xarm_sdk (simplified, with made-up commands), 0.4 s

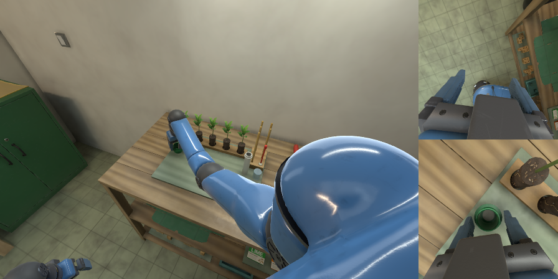R 731 -346 58, 26 -5 -96, -18 -98 0, 64. L 466 219 22, 26 0 -97, 0 -100 0, 94. Base. Camera 95 -52 737, 57 -46 -68, -62 -78 0
right.set_servo_cartesian([731.4, -346.5, 58.0, 179.9, -15.3, -10.5])
right.set_gripper_position(582)
left.set_servo_cartesian([465.9, 219.2, 22.2, -179.9, -15.0, -0.1])
left.set_gripper_position(850)
base.move(0.0, 0.0, 0.0)

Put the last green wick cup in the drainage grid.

right.set_servo_cartesian([732.1, -346.7, 57.6, 179.9, -15.3, -10.5])
right.set_gripper_position(62)
left.set_servo_cartesian([466.0, 219.2, 22.1, -179.9, -15.0, -0.1])
base.move(0.1, 0.1, 0.0)
